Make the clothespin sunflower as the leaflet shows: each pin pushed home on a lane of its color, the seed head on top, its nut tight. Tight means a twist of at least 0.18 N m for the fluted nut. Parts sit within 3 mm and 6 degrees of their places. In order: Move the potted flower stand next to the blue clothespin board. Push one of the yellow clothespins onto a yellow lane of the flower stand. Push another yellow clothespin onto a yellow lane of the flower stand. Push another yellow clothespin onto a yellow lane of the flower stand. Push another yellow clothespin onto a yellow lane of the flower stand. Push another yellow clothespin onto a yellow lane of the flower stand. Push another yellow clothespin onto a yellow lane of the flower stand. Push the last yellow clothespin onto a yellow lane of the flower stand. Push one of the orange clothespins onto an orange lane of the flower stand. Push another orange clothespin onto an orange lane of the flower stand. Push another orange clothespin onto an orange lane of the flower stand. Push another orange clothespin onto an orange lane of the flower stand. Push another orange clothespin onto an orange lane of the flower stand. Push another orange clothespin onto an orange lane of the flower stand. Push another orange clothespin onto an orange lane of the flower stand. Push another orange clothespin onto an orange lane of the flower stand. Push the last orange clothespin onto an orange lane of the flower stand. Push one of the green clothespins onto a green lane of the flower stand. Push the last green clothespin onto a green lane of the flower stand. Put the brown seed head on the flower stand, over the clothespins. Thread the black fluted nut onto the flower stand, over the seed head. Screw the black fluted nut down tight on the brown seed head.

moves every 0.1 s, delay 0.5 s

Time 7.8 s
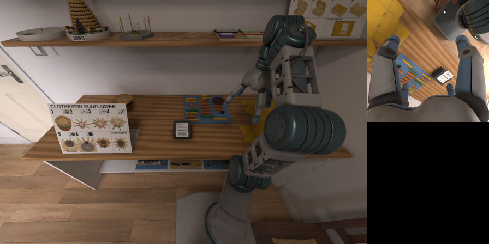C546 R568582356500600500400500499160t500407658i593500658m500593658r407500658e559548292 E500546

hold
B502500506
B508500520
B515501538
R498501502 B520501553
B522501559
B522501558
B520501551
B515501537
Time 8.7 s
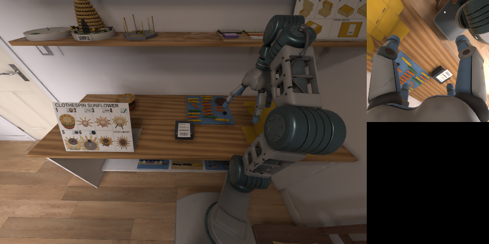C546 R568582356500600500400500499160t500407658i593500658m500593658r407500658e559549291 E500546

B508500518
hold
R502499499 B500500499
B501500502
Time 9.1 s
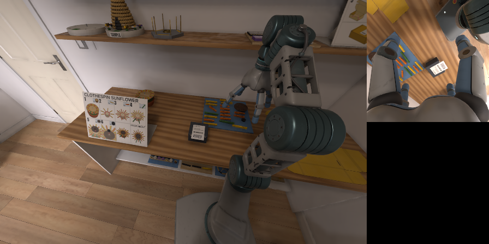C546 R568582356500600500400500499160t500407658i593500658m500593658r407500658e560548291 E500546

R500500500 B502500505
B503500508
B503500509
B503500511
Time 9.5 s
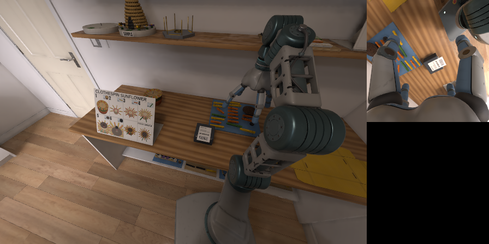C546 R568582357500600500400500499160t500407658i593500658m500593658r407500658e559549292 E500546

B504500512
B505500513
B505500513
B506500514
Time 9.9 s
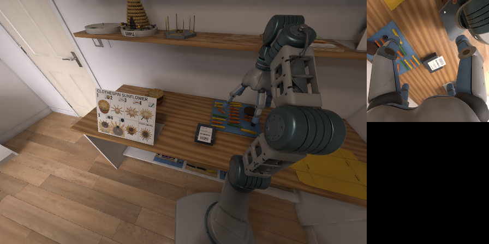C546 R568582356500600500400500499160t500407658i593500658m500593658r407500658e559549292 E500546

B506500516
B506500517
B506500517
B507500516
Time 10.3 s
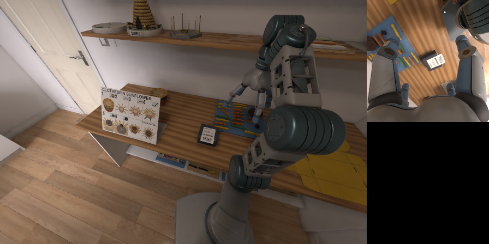C546 R568582356500600500400500499160t500407658i593500658m500593658r407500658e559548292 E500546

B507500517
B507500517
B507500517
B506500517
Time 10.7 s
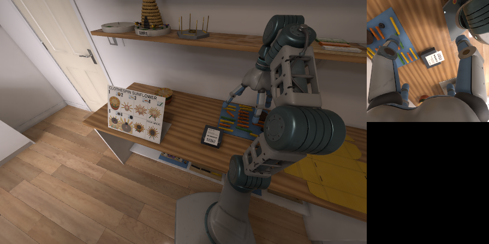C546 R568582356500600500400500499160t500407658i593500658m500593658r407500658e559548292 E500546

B506500517
B506500516
B506500515
B506500514
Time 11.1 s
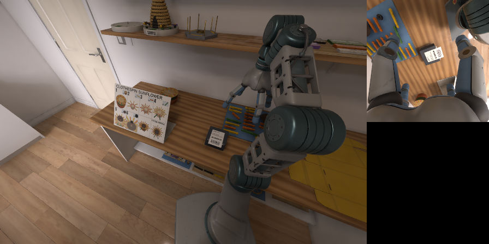C546 R568582356500600500400500499160t500407658i593500658m500593658r407500658e559548292 E500546

B505500513
B504500512
B504500510
B504500509
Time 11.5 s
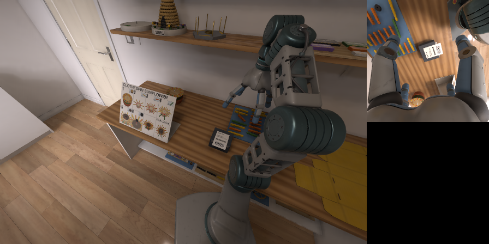C546 R568582356500600500400500499160t500407658i593500658m500593658r407500658e559548292 E500546

B503500508
B502500506
B502500504
B501500503
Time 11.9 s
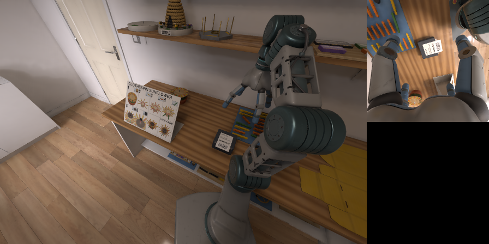C546 R568582356500600500400500499160t500407658i593500658m500593658r407500658e559549292 E500546

hold
hold
B501500501
B502500502
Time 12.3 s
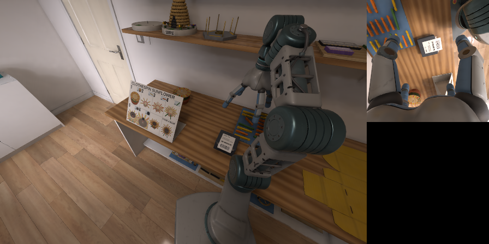C546 R568582356500600500400500499160t500407658i593500658m500593658r407500658e559548292 E500546

B502500504
B502500505
B502500507
B502500507
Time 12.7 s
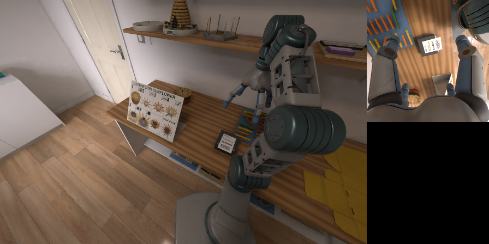C546 R568582356500600500400500499160t500407658i593500658m500593658r407500658e559549292 E500546

B503500508
B503500508
B503500508
B503500508
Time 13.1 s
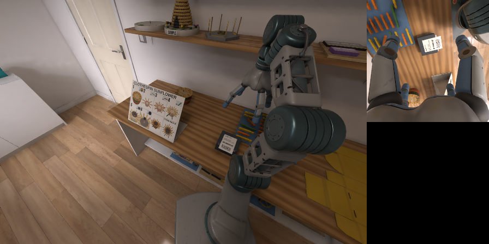C546 R568582356500600500400500499160t500407658i593500658m500593658r407500658e559549292 E500546

B504500508
B503500508
B503500508
B503500507
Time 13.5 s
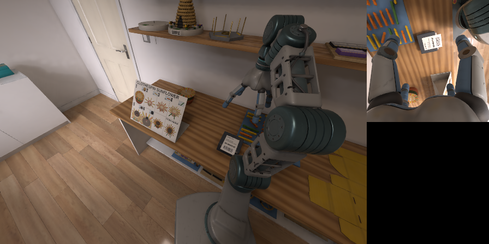C546 R568582356500600500400500499160t500407658i593500658m500593658r407500658e559548292 E500546

B502500506
B502500505
B500500499
hold
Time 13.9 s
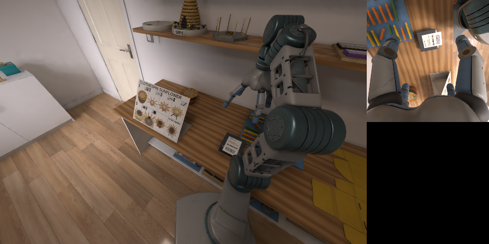C546 R568582356500600500400500499160t500407658i593500658m500593658r407500658e559548292 E500546

hold
hold
hold
hold
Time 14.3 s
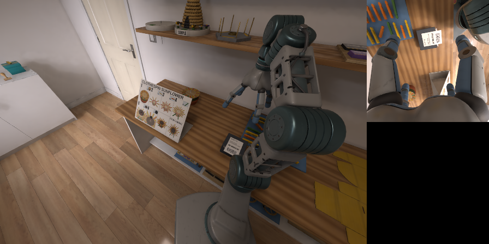C546 R568582356500600500400500499160t500407658i593500658m500593658r407500658e559549292 E500546

hold
hold
hold
hold
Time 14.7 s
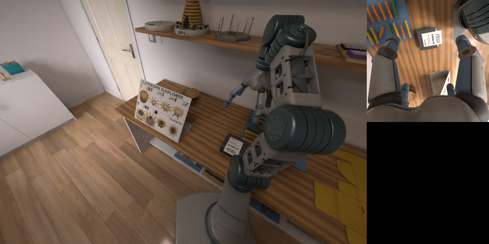C546 R568582356500600500400500499160t500407658i593500658m500593658r407500658e559548292 E500546

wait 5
B500500499
B499500496
B497500493
B496500491
B497500493
B502500503
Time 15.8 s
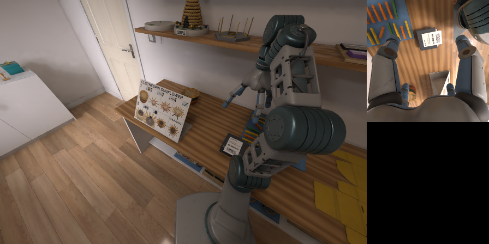C546 R568582356500600500400500499160t500407658i593500658m500593658r407500658e559548292 E500546

hold
B504500503
B505500499
B507500499
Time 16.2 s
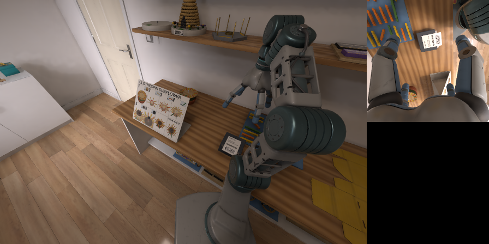C546 R568582356500600500400500499160t500407658i593500658m500593658r407500658e559549293 E500546

B508500498
B509500498
B510500498
B510500498
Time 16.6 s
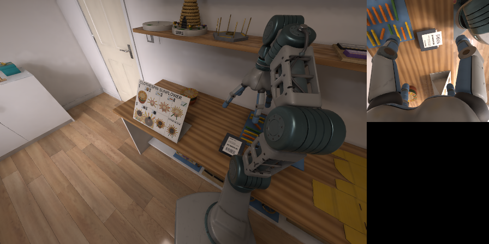C546 R568582356500600500400500499160t500407658i593500658m500593658r407500658e559549292 E500546

B509500498
B508500498
B507500499
B506500499
